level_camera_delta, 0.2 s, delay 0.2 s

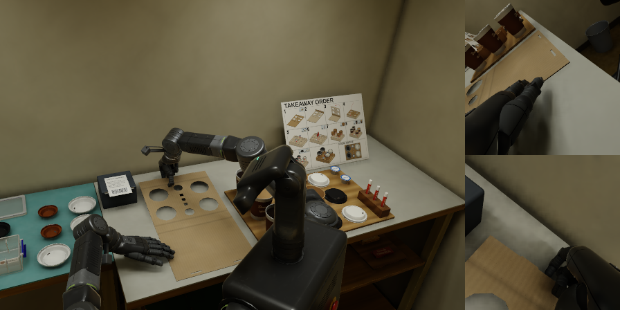R -188 920 1291, 10 97 -23, -39 26 88, 37, tips 15 11 112, 16 82 114, 6 43 74, -10 40 66, -21 39 59. L -211 955 879, 10 99 3, -91 11 -41, 30, tips 56 -104 75, 26 -143 96, 4 -153 102, -18 -145 97, -40 -123 85. Base. Camera 933, 4 51 86, 100 -7 0

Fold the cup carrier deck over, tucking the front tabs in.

R508501481505500503501t500500500i500500500m500500500r500500500l500500500 L498511497495500507485t500500500i500500500m500524520r500500500l500500500 B500500500
